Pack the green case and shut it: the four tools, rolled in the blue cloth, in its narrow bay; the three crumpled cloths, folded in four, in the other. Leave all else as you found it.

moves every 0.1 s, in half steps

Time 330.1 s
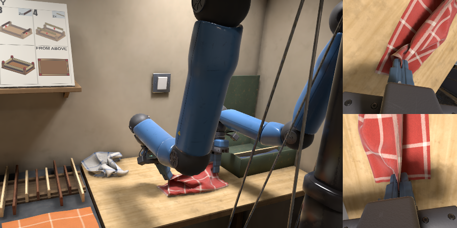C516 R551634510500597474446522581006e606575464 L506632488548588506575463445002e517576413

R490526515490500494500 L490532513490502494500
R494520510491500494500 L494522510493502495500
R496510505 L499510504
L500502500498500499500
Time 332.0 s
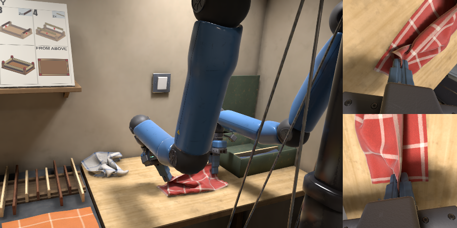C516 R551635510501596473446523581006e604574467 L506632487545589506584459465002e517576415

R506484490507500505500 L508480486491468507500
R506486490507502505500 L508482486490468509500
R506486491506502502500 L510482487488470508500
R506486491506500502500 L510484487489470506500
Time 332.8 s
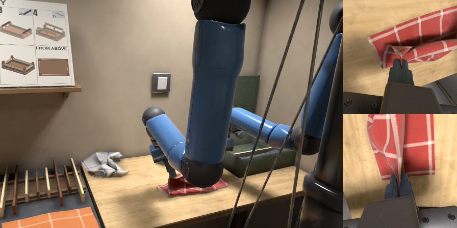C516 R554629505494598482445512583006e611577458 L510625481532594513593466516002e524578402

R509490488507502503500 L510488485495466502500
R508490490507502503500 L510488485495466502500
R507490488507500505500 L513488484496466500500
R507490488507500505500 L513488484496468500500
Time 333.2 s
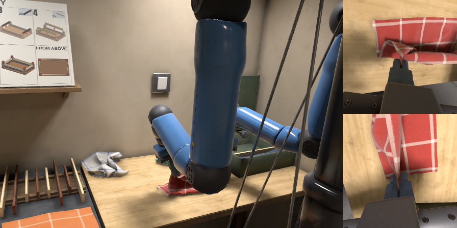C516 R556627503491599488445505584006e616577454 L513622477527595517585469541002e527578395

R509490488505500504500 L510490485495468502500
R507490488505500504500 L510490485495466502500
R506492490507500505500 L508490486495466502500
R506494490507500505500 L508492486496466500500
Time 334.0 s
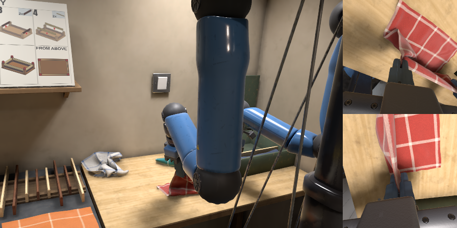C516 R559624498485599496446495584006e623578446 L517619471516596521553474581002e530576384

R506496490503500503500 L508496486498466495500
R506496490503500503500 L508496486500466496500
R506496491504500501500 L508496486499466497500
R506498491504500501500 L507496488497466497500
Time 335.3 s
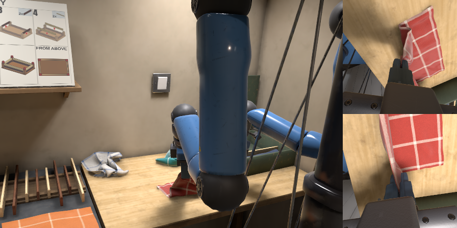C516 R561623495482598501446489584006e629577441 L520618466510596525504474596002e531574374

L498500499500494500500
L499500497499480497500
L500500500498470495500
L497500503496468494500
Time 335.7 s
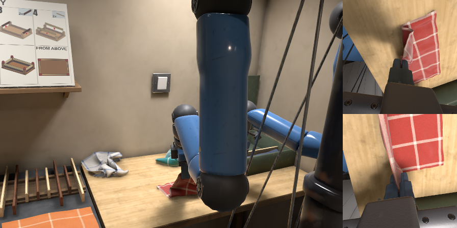C516 R561623495482598501446489584006e629577441 L520618466508596526491475596002e530574374

R499500504496500499500 L496500505497468492500
R497500507494500498500 L494500509497466492500
R494500509497500497500 L491502512497466492500
R494502509497500497500 L491502512497466492500
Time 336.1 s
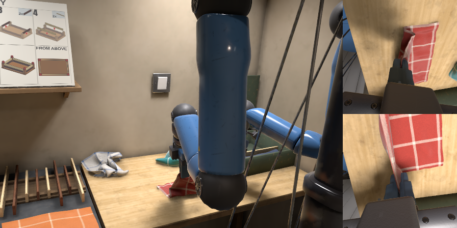C516 R560623496484599499446492584006e627577443 L518618468508596525465479591002e530575376

R494502509494500498500 L490502513497466490500
R494502510494500498500 L490504515497468490500
R496504511495498496500 L490504515497468492500
R493504512495498496500 L488504514496466494500
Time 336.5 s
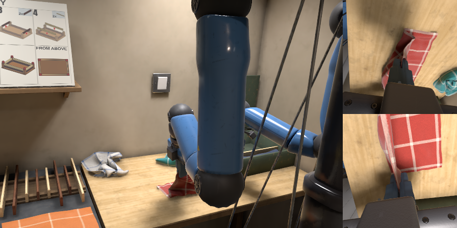C516 R558624498486599495446497584006e623578446 L516619471509596525442484580002e530576380

R492506514491500494500 L487506516496466494500
R491508516490500494500 L486510520496466494500
R489510517490498494500 L483514521498466495500
R488514519490498494500 L482518523498468495500
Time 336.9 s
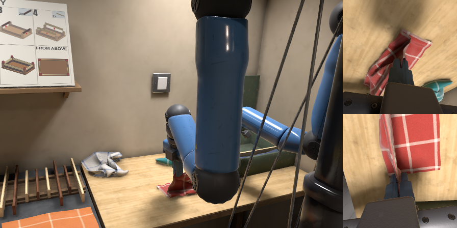C516 R556626502491599488445505583006e617578452 L513621476507597525422489562002e529577385

R487516523490500494500 L483520526496468494500
R487518523490500494500 L481524527496466494500
R484524524488498491500 L480530529498466495500
R483534526485498490500 L477542530499468493500
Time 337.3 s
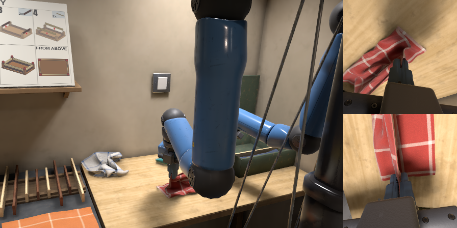C516 R553631507497598479445516582006e609576461 L509627482505597524409495540002e527577391

R484536524485500490500 L477550532499470493500
R488530519488500493500 L480546529498474495500
R492522514491498494500 L486534518499482497500
R497510507 L494514509
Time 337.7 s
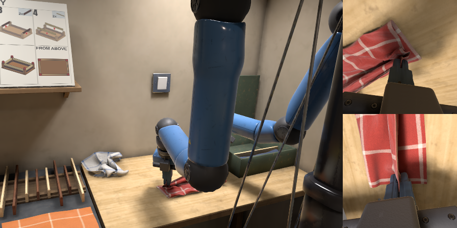C516 R550638511503595469446528579006e601573470 L505637488505597523402500522002e526578398

L500502500
hold
L499500497500500500500
R500500500 L498500499
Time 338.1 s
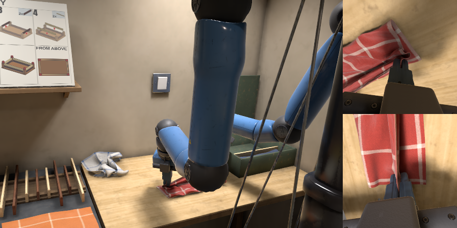C516 R550638511504595469446528579006e601572471 L505637488505597524402500521002e526578398

hold
hold
hold
hold
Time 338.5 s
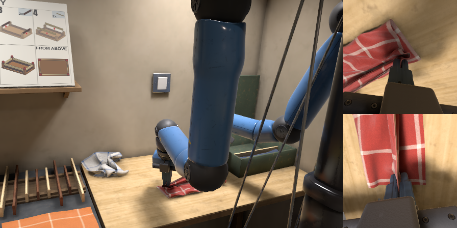C516 R550638511504595469446528579006e601572470 L505637488505597524402500521002e526578398

hold
hold
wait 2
R499486502505502504500 L498486499501506496500
R497472503512504507500 L498472499503512493500
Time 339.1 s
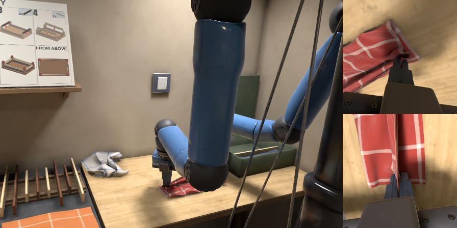C516 R550637512502596470446526580006e602573470 L505636488507597524403501523002e526578398

R493462506517504511500 L497460497506518490500
R491454507521502513500 L494450498508522486500
R491448507521504513500 L494448500507522483500
R491448507520504514500 L493448501507524483500
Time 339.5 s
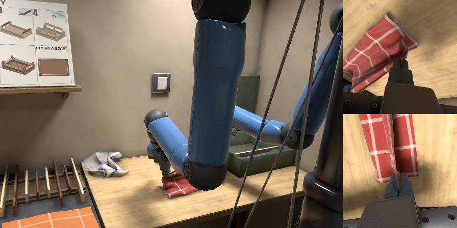C516 R548627513493599485447509584006e607575463 L504626488521594527408509538002e525578400

R490452509520504514500 L490450503508524486500
R490452509521504513500 L490450503511522489500
R490454509517504511500 L490450504517518494500
R491456507513504510500 L488454508522516500500
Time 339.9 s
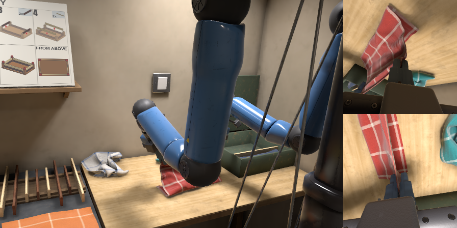C516 R546616515483598501449491586006e610576459 L502614489533589532417512554002e523578403

R490458509512504509500 L486454509523516501500
R490460509510504508500 L485456511525514501500
R487460510510504508500 L483456515525514501500
R487460510512504509500 L483456515525514501500
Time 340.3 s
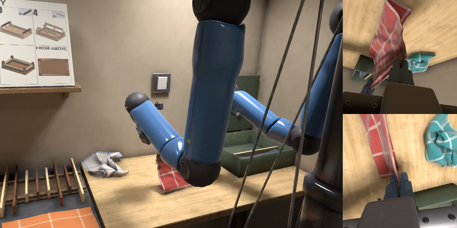C516 R543607517476597510453480586006e611577458 L498604491537582544423500564002e522578403

R487458512512502509500 L483454517525514501500
R487456512510502508500 L483452517525514501500
R486454514510504508500 L483450517525514501500
R484452513512504507500 L482450519526514504500
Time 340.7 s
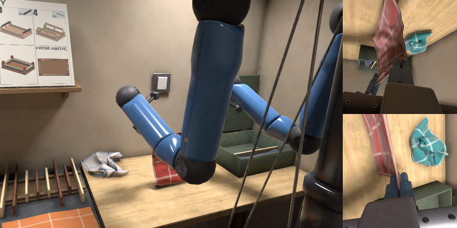C516 R540597519470594518457470585006e610576459 L495594495542572555431486571002e520577405

R481448516514504508500 L478446522527512507500
R479444520514502508500 L476442523527508509500
R477440525514502508500 L474440526527508509500
R474438526514504508500 L474440528525508508500
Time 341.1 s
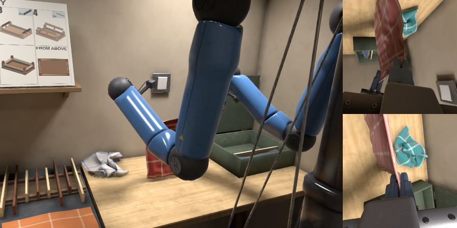C516 R535585524465589529461458582006e605575462 L490581500543562566438467571002e515577409

R478448523512504507500 L477448525521506506500
R482462519510502506500 L482462519516504504500
R492478510 L489480511509502504500
R499492502 L499492504
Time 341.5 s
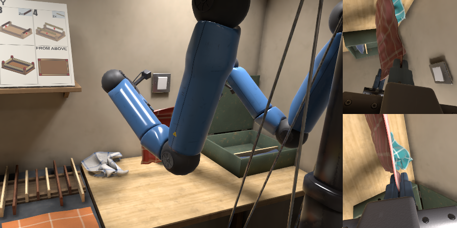C516 R531576528463585536464451579006e602574465 L485573505543555571442456569002e511576413

hold
hold
hold
hold
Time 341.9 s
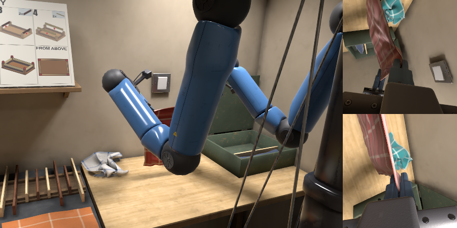C516 R531576528462585536464451579006e601574465 L486572505543555572442456569002e511576413

L498500499
hold
hold
hold
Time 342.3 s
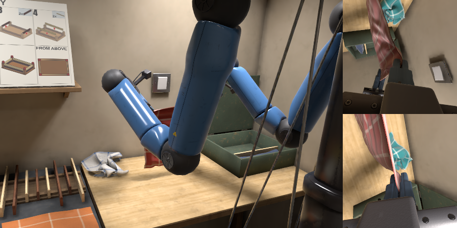C516 R531576528462585536464451579006e601574465 L486572505543555572442456569002e511576413

hold
hold
hold
hold
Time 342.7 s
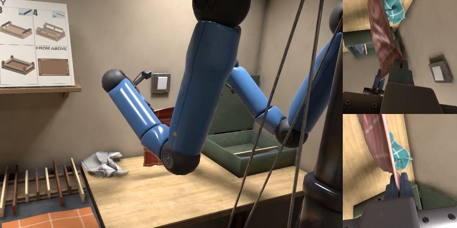C516 R531576528462585536464451579006e601574465 L486572505543555572442456569002e511576413

hold
hold
hold
hold
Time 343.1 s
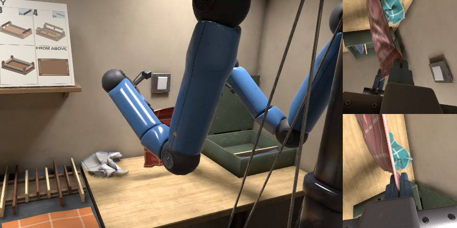C516 R531576528462585536464451579006e601574465 L486572505543555572442456569002e511576413

hold
hold
hold
hold
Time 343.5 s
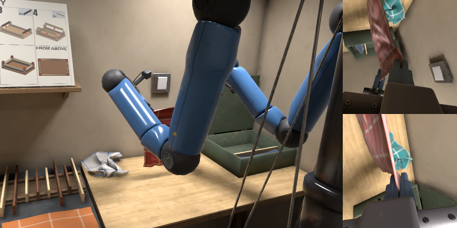C516 R531576528462585536464451579006e601574465 L486572505543555572442456569002e511576413

hold
hold
hold
hold
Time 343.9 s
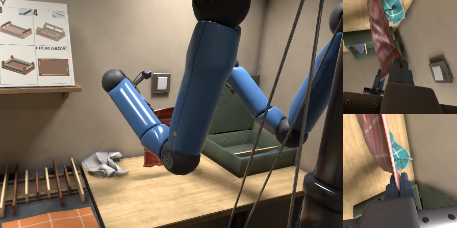C516 R531576528462585536464451579006e601574465 L486572505543555572442456569002e511576413

hold
hold
hold
hold
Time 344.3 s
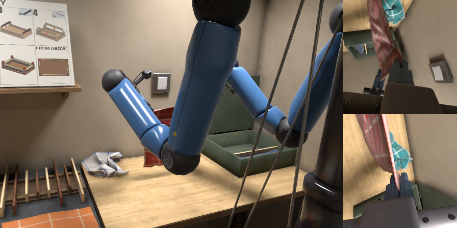C516 R531576528462585536464451579006e601574465 L486572505543555572442456569002e511576413

hold
hold
hold
hold
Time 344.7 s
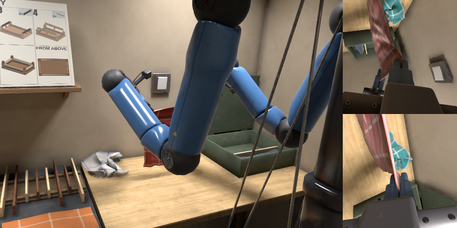C516 R531576528462585536464451579006e601574465 L486572505543555572442456569002e511576413

hold
hold
hold
hold
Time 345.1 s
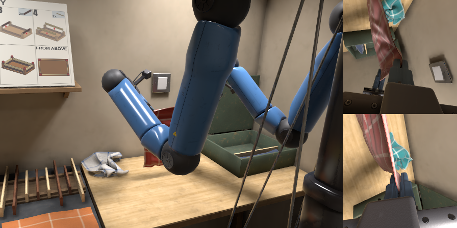C516 R531576528462585536464451579006e601574465 L486572505543555572442456569002e511576413

hold
hold
hold
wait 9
R500502500 L498502499
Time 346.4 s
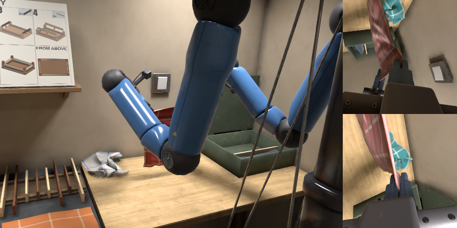C516 R531576528462585536464451579006e601574465 L486572505543555572442456569002e511576413

R501512498 L499514497
R503526497498500499500 L501526496498502499500
R504538495 L502538494
R506546491498500499500 L504546491498500499500
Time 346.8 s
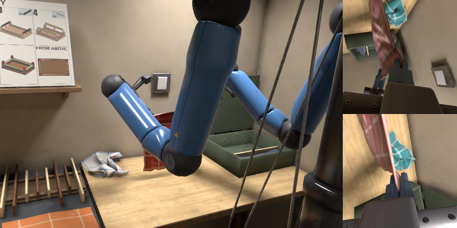C516 R531582527463586535464452580006e604575463 L486578504544556571443457570002e513576411

R509546482496500499500 L509546482496500499500
R512542475496498499500 L512542475
R517540468496498499500 L515540467497502501500
R519538462496500499500 L517538462496502500500
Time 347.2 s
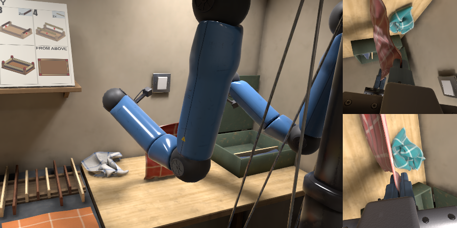C516 R534592522464587533463454581006e610577457 L488588499545557569443459571002e518577406

R519536462496500499500 L519538462496502500500
R518536466496500499500 L518538466496502500500
R518538466495500496500 L516538465494502500500
R518538466495498496500 L516538465494502500500
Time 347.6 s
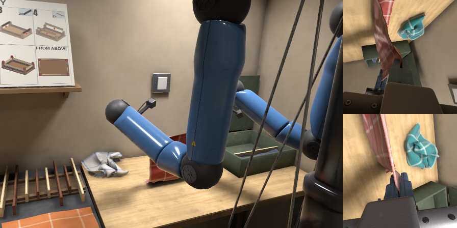C516 R538600514465589530462457582006e617578451 L492597491546559566444461573002e524578400

R519538464494498498500 L516538465493502501500
R519536464494500498500 L517538464493502501500
R519536464494500498500 L519536464494500500500
R520536465494500498500 L519536464494500500500
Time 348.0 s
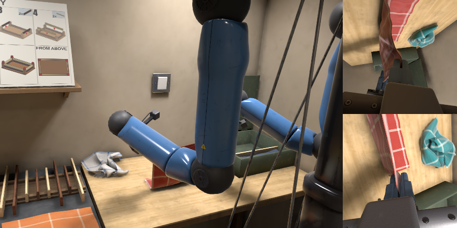C516 R542609506467591526461462584006e624578446 L496605483547562563444465575002e530578395

R520536465494500498500 L517536464493502501500
R519536464493498497500 L517536464491502501500
R519536462493498495500 L519536464491502501500
R519536462491500494500 L519536462488504502500
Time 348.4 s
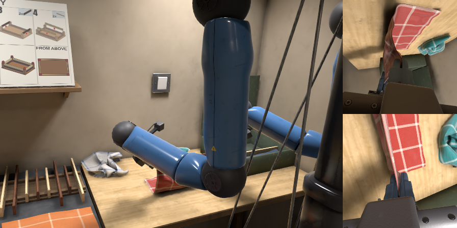C516 R546617498469593522459467585006e630577442 L501613475547566559446469578002e535577391

R519534462491500496500 L517536462488504502500
R519534462491498496500 L517536462488502502500
R519534462489498496500 L517534462487504501500
R522534461488498493500 L517532462484504502500
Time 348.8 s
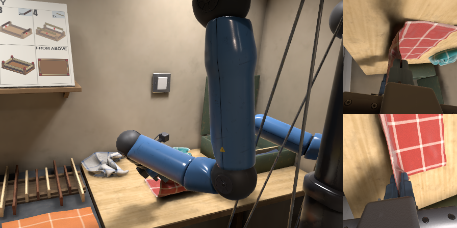C516 R551625490472595514458475587006e634576440 L505621467548571551448476582002e540576388

R517526468490498494500 L515526467486502503500
R512518475491500496500 L512520475488502504500
R508510486494500498500 L505510487
hold
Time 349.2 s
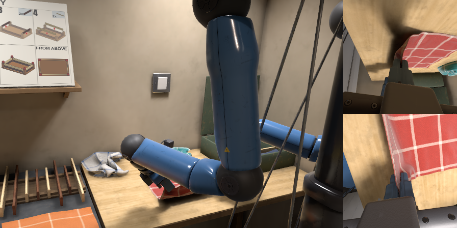C516 R554629484476597508457481588006e637576439 L508626461547576544450482585002e542575386

hold
hold
hold
hold
R498488506501500498500 L498490506501502496500
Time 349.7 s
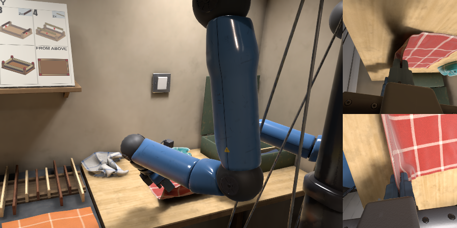C516 R554629484476597508457482588006e636576439 L508626461548576544450482585002e542575386

R496476511499500497500 L493480512503502493500
R493468519498502495500 L488472523502502490500
R490466526497502492500 L486470531503504488500
R486470531494500493500 L482474534501504487500
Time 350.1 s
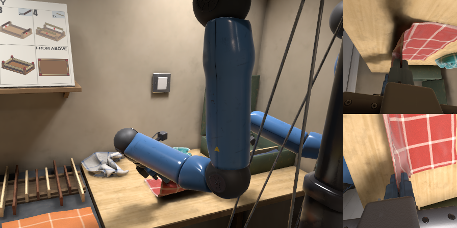C516 R551622489480598507457485589006e631577442 L505620467555571545450485585002e536577390

R481476536493500495500 L481478536499504487500
R483482538491500494500 L481484538498504488500
R482488540490498494500 L481488538495504491500
R480496539488498493500 L480494539492504493500
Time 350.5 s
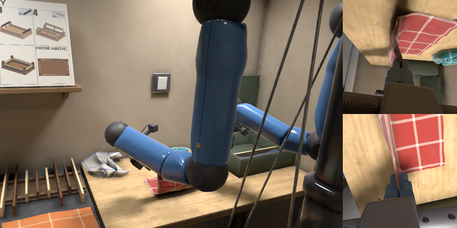C516 R547619498484599499455494589006e619578449 L501617475562567541452491587002e526578398

R481502538488500493500 L479502541491504494500
R483506538487500495500 L480508539491506494500
R483510536485498494500 L481512538489506496500
R483514532486498492500 L481516538487506495500
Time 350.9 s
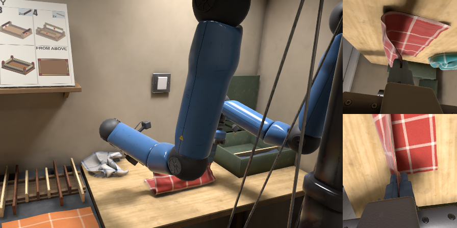C516 R543621506490599488455506589006e609576459 L496619484567567533456501590002e516577408

R484516530488500493500 L481522536487506495500
R486522529488500493500 L483526532487506495500
R487526527487498495500 L484528530487506495500
R488530525489498496500 L484532528487506495500
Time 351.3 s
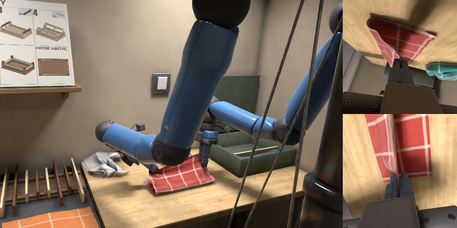C516 R540626512495597478454518587006e600573468 L493625492572566522461512591002e506573420

R488534523491500494500 L485534526488504497500
R489536522491500494500 L486536525489504500500
R490538520491500496500 L487536521489504500500
R494532515493500497500 L491532518491504501500
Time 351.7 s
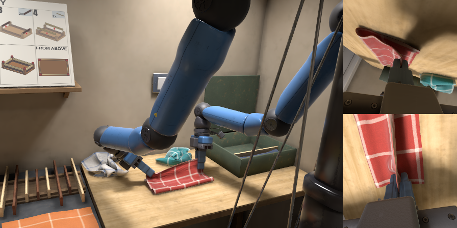C516 R537635517499596470455526585006e594569476 L490633497573566514464520591002e497567431

R496524509494500498500 L494524510496504500500
R498512506 L497512503497502501500
hold
R501498498500500500500
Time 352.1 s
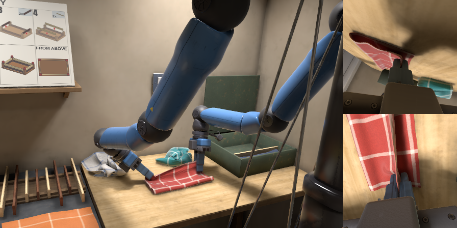C516 R537637518500595469455528585006e591567479 L489636498573567512465522591002e494564435

hold
L500500500
hold
hold
